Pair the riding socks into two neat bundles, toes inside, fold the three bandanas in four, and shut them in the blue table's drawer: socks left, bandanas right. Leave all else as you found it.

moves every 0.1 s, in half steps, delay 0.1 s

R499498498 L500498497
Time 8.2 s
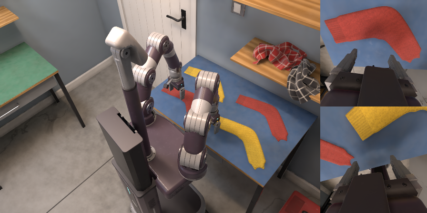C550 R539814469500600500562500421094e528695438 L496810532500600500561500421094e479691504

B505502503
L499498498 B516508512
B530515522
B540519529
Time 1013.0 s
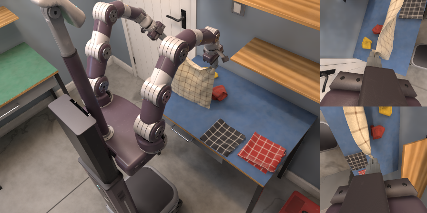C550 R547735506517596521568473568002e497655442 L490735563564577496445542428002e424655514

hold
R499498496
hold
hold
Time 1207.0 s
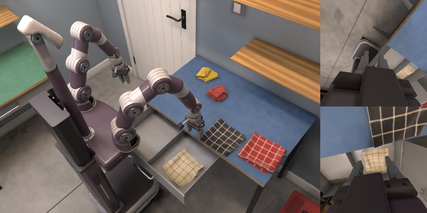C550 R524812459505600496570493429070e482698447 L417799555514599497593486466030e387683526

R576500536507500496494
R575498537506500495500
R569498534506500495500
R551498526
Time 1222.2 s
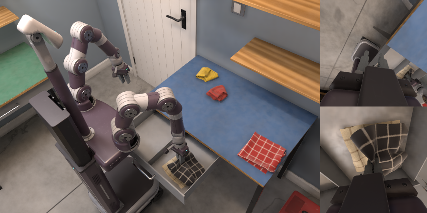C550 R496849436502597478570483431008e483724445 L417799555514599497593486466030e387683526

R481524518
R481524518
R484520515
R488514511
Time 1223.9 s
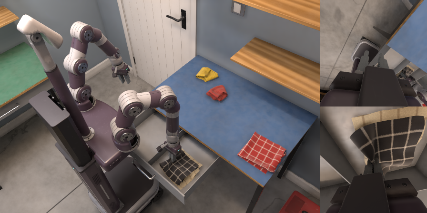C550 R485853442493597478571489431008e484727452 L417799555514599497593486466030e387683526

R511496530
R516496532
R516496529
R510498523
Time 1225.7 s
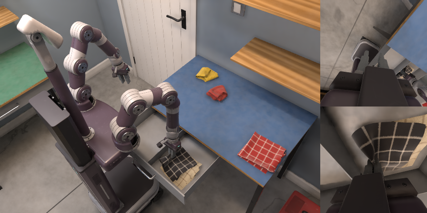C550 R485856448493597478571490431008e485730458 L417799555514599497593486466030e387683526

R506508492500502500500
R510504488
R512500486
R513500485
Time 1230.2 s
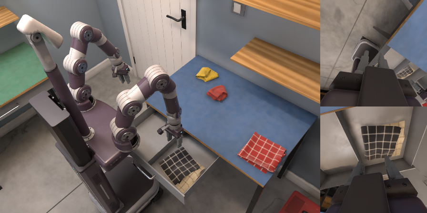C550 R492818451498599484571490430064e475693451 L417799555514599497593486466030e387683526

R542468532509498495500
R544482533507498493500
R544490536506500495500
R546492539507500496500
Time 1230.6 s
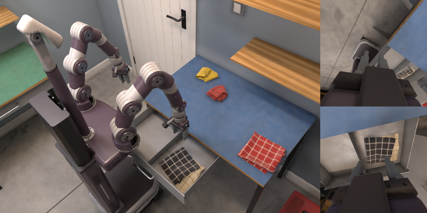C550 R501812458502599490571491430064e474691451 L417799555514599497593486466030e387683526

R549494542507500496500
R553494544506500497500
R554494548504500496500
R557494551506500495500
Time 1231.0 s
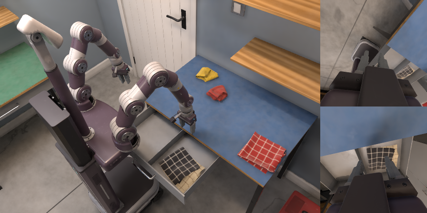C550 R513810467504600494570493429064e478695454 L417799555514599497593486466030e387683526

R558496552507500496500
R561496555507500496500
R558498555506500495500
R551498551506500495500
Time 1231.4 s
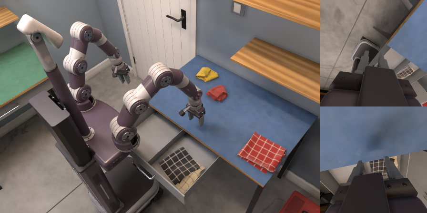C550 R526810479506600498570494429064e483701459 L417799555514599497593486466030e387683526

R539498537
R527498524503500497500
R514498512
hold
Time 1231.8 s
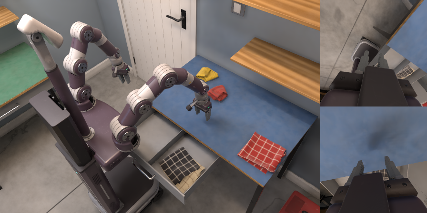C550 R534810487508600500570494429064e486704461 L417799555514599497593486466030e387683526

R497498500
hold
hold
B501494500
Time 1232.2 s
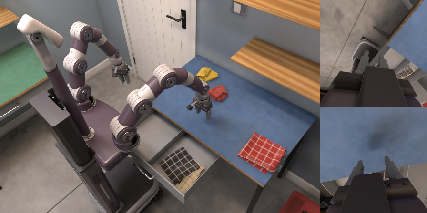C550 R534810487508600500570494429064e486704461 L417799555514599497593486466030e387683526

B502483500
B504471500
B506460500
B507451499
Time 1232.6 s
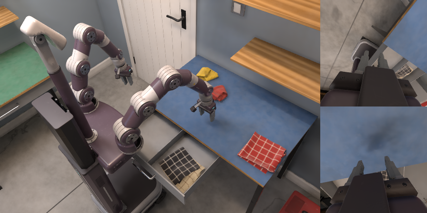C550 R542810480509600500570494429064e495704454 L426799548514599497593486466030e396683519

B507444499
B508439500
R499498499 B509436500
B509436499
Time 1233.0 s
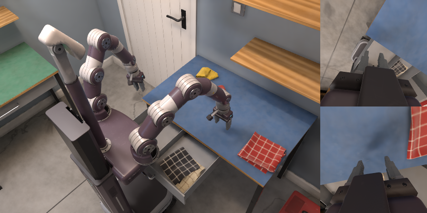C550 R563810464509600500570494429064e516704438 L447799532514599497593486466030e417683503

B508438499
B508442500
B507449500
B505458500
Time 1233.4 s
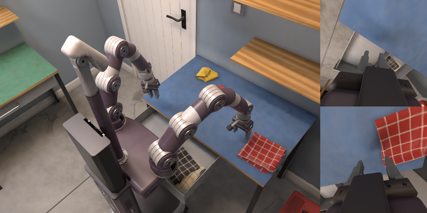C550 R584810448508600500570495429064e536704422 L468798516514599498593486466030e437683487

B504469500
B503480500
hold
hold
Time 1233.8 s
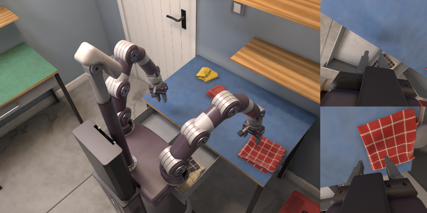C550 R592810442508600500570495429064e543704417 L475799510514599497593486466030e445683481

hold
hold
hold
R508502488501500501492
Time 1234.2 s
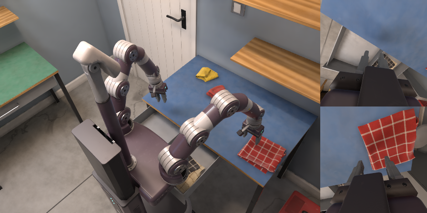C550 R591810443508600500570494429064e543704417 L475799510514599497593486466030e444683481

R512504478501500501476
R517508468501500501500
R523512463501500501484
R523516463503500503500
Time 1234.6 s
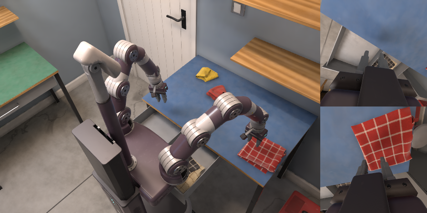C550 R595812436507600501570496429024e547706413 L475799510514599497593486466030e444683481

R520520468503498503486
R517524474503498503500
R512526478501500501491
R509528483501500501500
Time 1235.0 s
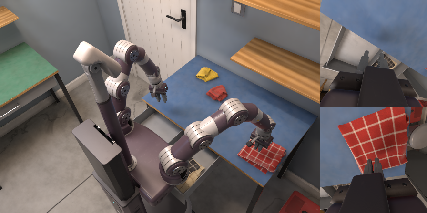C550 R599818431504600503571499429000e552711410 L475799510514599497593486466030e444683481

R506528489
R505530493
R503530494
R503524497
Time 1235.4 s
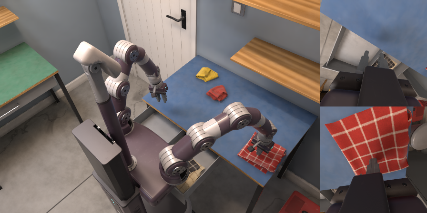C550 R601825429503600504571500429000e555716410 L475799510514599497593486466030e444683481

R499518499
hold
R499500499
hold
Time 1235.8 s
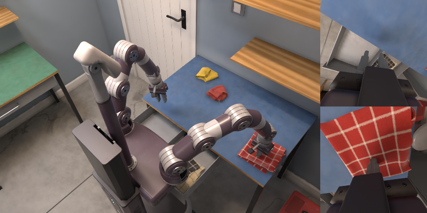C550 R601827429504600504571500429000e556718410 L475799510514599497593486466030e444683481

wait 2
R497500500
hold
R497500500
R499500499
R500502500
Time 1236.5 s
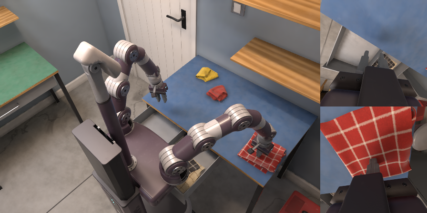C550 R601828429504600504571500429000e556718410 L475799510514599497593486466030e444683481

hold
R497500500
R497500500
hold
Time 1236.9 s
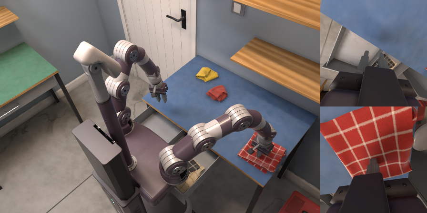C550 R601828429504600504571500429000e556719410 L475799510514599497593486466030e444683481

R499500499
R499502499
hold
hold
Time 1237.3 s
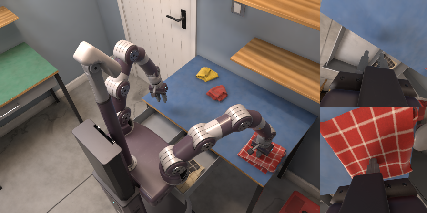C550 R601829429504600504571500429000e556719410 L475799510514599497593486466030e444683481

R500502500
hold
R499500499
hold
R497500500
R496500501
R493500501
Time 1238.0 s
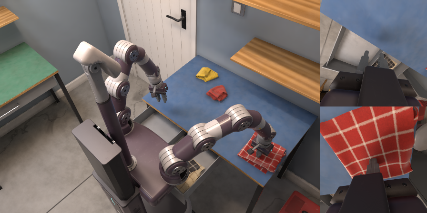C550 R601829429504600503571500429000e556719410 L475799510514599497593486466030e444683481

R489500502
R489500502
R490500504
R490500504
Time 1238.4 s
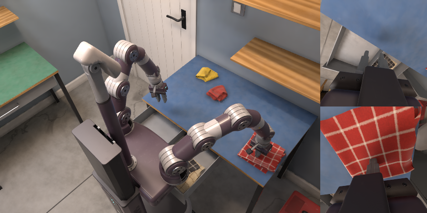C550 R599829429504600503571500429000e555718411 L475799510514599497593486466030e444683481

R489500502
R489500502
R490500504
R490500504
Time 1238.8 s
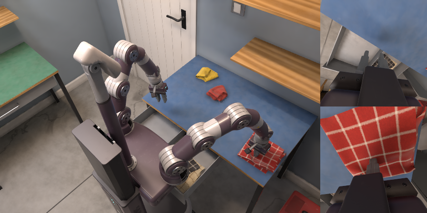C550 R598829430504600503571500429000e555717411 L475799510514599497593486466030e444683481

R489500502
R489500502
R489500502
R490500504
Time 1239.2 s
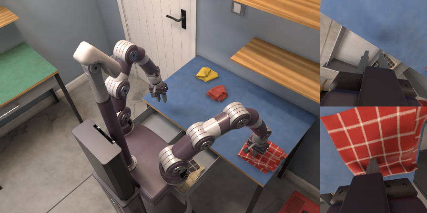C550 R596829431504600504571500429000e554717412 L475799510514599497593486466030e444683481

R490500504
R490500501
hold
R496502501
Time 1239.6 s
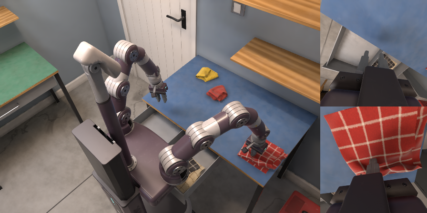C550 R595829431504600504571500429000e554716412 L475799510514599497593486466030e444683481

hold
hold
R497488500
R497476500501500501514
R499464501501500499509
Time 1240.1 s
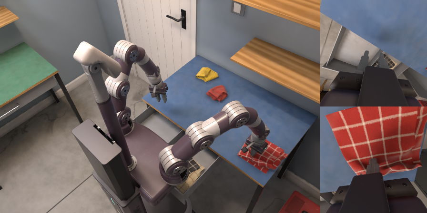C550 R594827431503600504571500429010e553714412 L475799510514599497593486466030e444683481

R497460503500500497517
R494460511
R491462519499500499527
R487466528499500499500
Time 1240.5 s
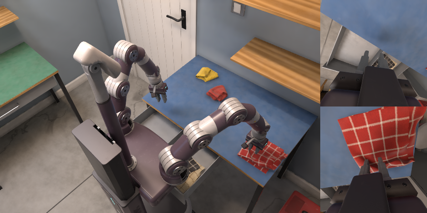C550 R593819434505600503571499429044e549709412 L475799510514599497593486466030e444683481

R486470538500500497514
R484476542
R484480542499500499506
R486486535
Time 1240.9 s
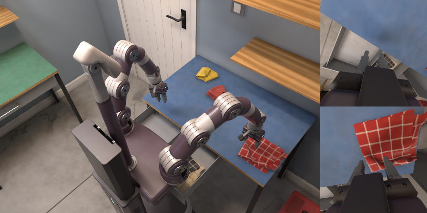C550 R590813442507600503571497429064e545706416 L475799510514599497593486466030e444683481

R489490524
R494494511
hold
hold
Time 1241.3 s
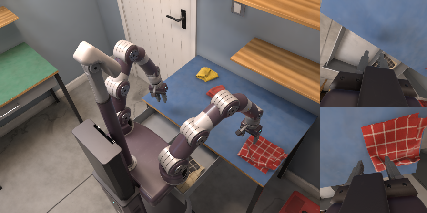C550 R589812446507600503571497429064e543706418 L475799510514599497593486466030e444683481

R505500482501500499495
R513500464500500500486
R516500447
R521500437500500500490
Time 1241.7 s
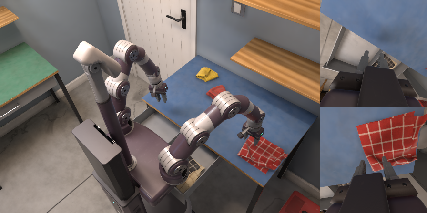C550 R592813439507600503571497429050e545705414 L475799510514599497593486466030e444683481

R523500436501502501500
R522500442501502501491
R521502446
R518504448500500500491
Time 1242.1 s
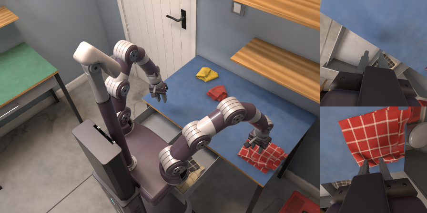C550 R597813426506600504570499429031e548706407 L475799510514599497593486466030e444683481

R515504454
R513506458499500501491
R512506462
R511506465500500500494
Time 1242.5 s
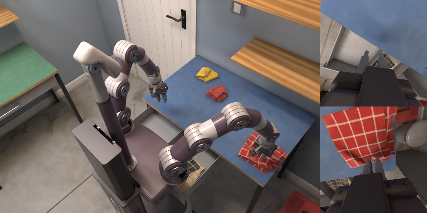C550 R600815417505600504570499429013e551707402 L475799510514599497593486466030e444683481

R511508471
R508510476500500500495
R504516480
R505522485
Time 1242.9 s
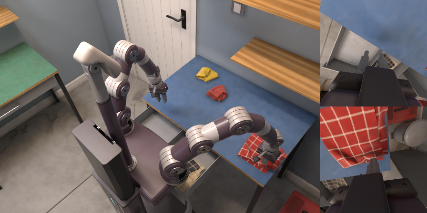C550 R603818411504600504571500429000e554709399 L475799510514599497593486466030e444683481

R503530489500500500500
R500538492
R500532494
R500522497
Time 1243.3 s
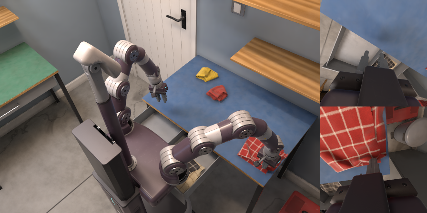C550 R603825409504600504571500429000e557715398 L475799510514599497593486466030e444683481

hold
R497502500
R497498500
hold
hold
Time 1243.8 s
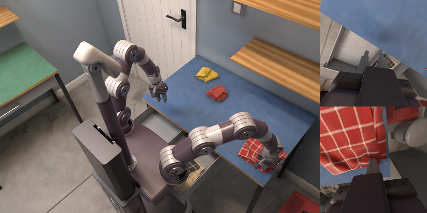C550 R604827409504600504571500429000e557716398 L475799510514599497593486466030e444683481

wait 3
R499500499
hold
hold
R499498501
R499500501
hold
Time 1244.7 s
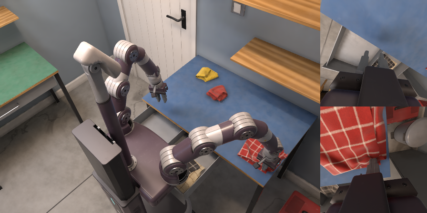C550 R604827409504600504571500429000e558716398 L475799510514599497593486466030e444683481

R497500500
R497500500
hold
R499500499
hold
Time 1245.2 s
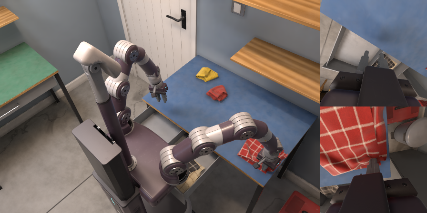C550 R604828409504600504571500429000e558717398 L475799510514599497593486466030e444683481

hold
R499500501
hold
hold
